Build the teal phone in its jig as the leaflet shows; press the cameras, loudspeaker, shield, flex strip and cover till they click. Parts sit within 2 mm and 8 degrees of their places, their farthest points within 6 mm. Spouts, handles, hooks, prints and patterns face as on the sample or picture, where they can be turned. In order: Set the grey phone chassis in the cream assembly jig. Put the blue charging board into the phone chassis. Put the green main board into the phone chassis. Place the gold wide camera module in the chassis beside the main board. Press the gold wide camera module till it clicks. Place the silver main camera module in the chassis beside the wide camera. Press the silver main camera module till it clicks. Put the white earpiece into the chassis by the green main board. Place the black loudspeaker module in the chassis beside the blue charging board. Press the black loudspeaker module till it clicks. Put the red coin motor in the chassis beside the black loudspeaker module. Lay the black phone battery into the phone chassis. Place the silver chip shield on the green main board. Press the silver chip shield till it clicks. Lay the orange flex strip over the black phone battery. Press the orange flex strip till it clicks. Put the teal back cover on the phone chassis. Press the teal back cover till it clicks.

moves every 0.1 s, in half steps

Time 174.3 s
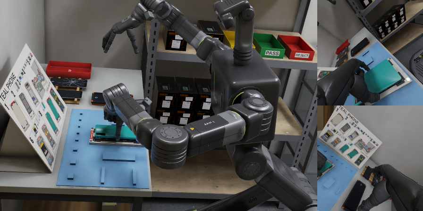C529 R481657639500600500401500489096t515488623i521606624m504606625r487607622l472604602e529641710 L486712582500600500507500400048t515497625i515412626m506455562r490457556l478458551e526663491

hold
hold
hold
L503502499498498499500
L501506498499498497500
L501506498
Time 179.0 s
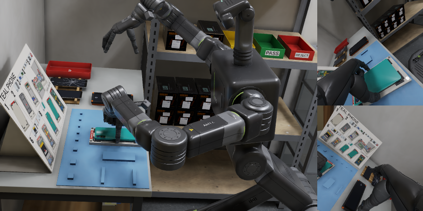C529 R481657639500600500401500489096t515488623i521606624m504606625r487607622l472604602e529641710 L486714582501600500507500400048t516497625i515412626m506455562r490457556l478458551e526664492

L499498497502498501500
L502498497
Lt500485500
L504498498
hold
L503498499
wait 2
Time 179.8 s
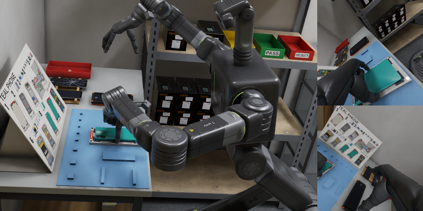C529 R481657639500600500401500489096t515488623i521606624m504606625r487607622l472604602e529641710 L486714581501600500508500400048t515497625i515412626m506455562r490457556l478458551e526664491

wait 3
Lt500493500i500508500
Lt499500500i500500501
Lt500501500i500499500
Lt500501500i500499500
Lt500502500i500498500
Lt500503500i500498500
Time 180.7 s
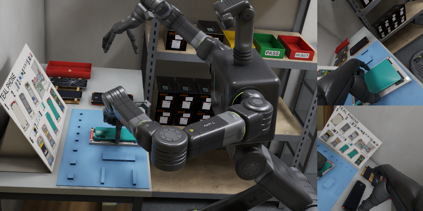C529 R481657639500600500401500489096t515488623i521606624m504606625r487607622l472604602e529641710 L486714581501600501508500400052t515499624i515409626m506455562r490457556l478458551e526664491

Lt500504500i500495500m500501504r500502504l501502502
Lm500502507r500501503l500501503
Lm500502507r500502507l501502505
Lm500500506r500500504l500501504
L503490499m500500505r500500504
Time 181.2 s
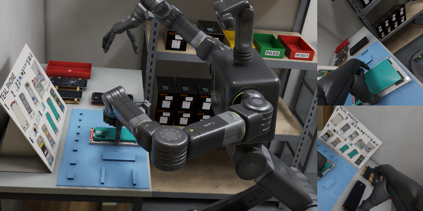C529 R481657639500600500401500489096t515488623i521606624m504606625r487607622l472604602e529641710 L486714581501600500508500400057t515503624i515404626m506457571r490459562l478460557e526664491

L503476499r500500502l500500502
L500472507499500502500m500500502r500500502
L499484521l500500502
L499494537r500501501e482490529
L498498550r500501501l501500501e476490539
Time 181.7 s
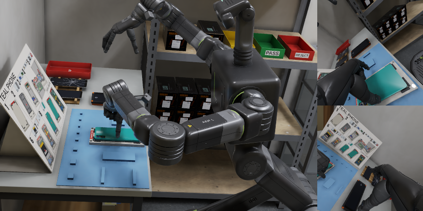C529 R481657639500600500401500489096t515488623i521606624m504606625r487607622l472604602e529641710 L486710587501600500508500400057t515503624i515404626m506457574r490459565l478460559e524662494

L497498552r500501501l501501501
L497500543
L498496527501500503500
hold
hold
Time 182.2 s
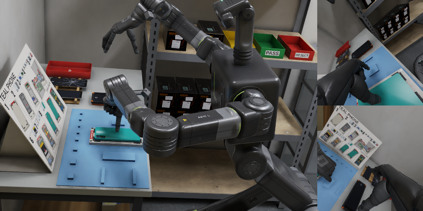C529 R481657639500600500401500489096t515488623i521606624m504606625r487607622l472604602e529641710 L485710595500600500508500400057t515503624i515404626m506457574r490460566l479461560e520661502

hold
hold
hold
L502502501
L502504501
L501508498
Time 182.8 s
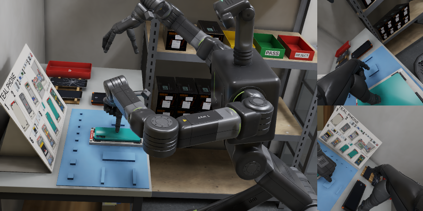C529 R481657639500600500401500489096t515488623i521606624m504606625r487607622l472604602e529641710 L485711595500600500508500400057t515503624i515404626m506457574r490460566l479461560e520662502

L501510498
L501512498
L504512498
L502516497
L502520497t501498500
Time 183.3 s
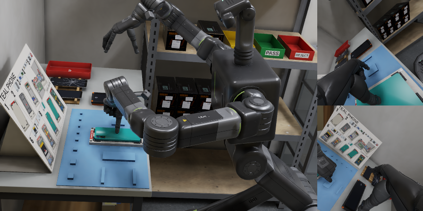C529 R482657639500600500401500489096t515488623i521606624m504606625r487607622l472604602e529641710 L485712595499600499508499400059t514505624i515404626m506457574r490460566l479461560e519662502

L501524494t501497501
L501526494t501496501
L502526492t501495501
Lt501494501
Lt501493501
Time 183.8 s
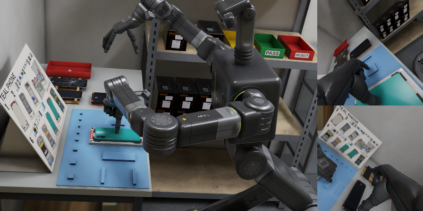C529 R482657639500600500401500489096t515488623i521606624m504606625r487607622l472604602e529641710 L485713596499600497508497400060t514506624i515404626m506457574r490460566l479461560e519662503

Lt501493502
Lt501492502
hold
L502522492t502492501
L502506492t502491501
L502490492
L502474497t502492501e505492489
L504458498t501496501e505482491
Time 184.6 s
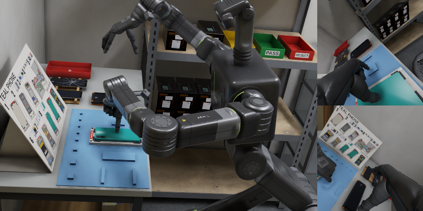C529 R481658638500600500401500489096t515488623i521606624m504606625r487607622l472604602e529641710 L485711595500600498508498400052t516497625i515404626m506457574r490460566l479461560e519661502

L509440489t499504500e508472486
L513426475t499506499e514468478
L520422456e522466464
L524422442
L526430441
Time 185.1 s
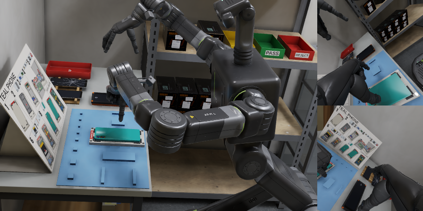C529 R481657639500600500401500489096t515488623i521606624m504606625r487607622l472604602e529641710 L488693587499600500508500400056t515502624i515404626m506457574r490460566l479461560e524653495

L524438449
L518452462
L512466472
L507482485
hold
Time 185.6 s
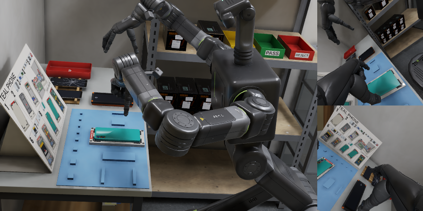C529 R482657639500600500401500489096t515488623i521606624m504606625r487607622l472604602e529641710 L492683578499600500508500400057t515502624i515404626m506457574r490460566l479461560e529649488

hold
L501500498
hold
hold
hold
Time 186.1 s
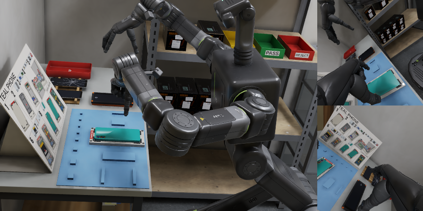C529 R481657639500600500401500489096t515488623i521606624m504606625r487607622l472604602e529641710 L492683578500600500508500400057t515502624i515404626m506457574r490460566l479461560e529649488

hold
L503498499
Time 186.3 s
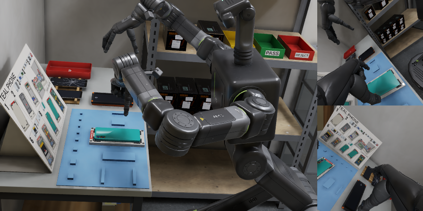C529 R481657639500600500401500489096t515488623i521606624m504606625r487607622l472604602e529641710 L492683578500600500508500400057t515502624i515404626m506457574r490460566l479461560e529649488

done
